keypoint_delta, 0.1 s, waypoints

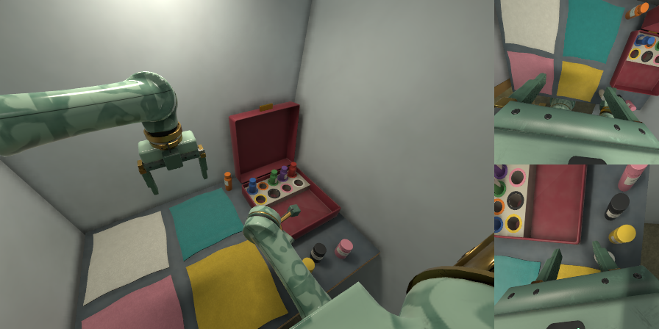R 103 576 303, 33 88 34, 70 1 -71, 59. L -165 342 326, 0 100 0, 90 0 43, 110. Camera 697, 0 66 75, 100 0 0

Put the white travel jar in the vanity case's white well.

R500502501500501500503500490 L502501502499499500499499500
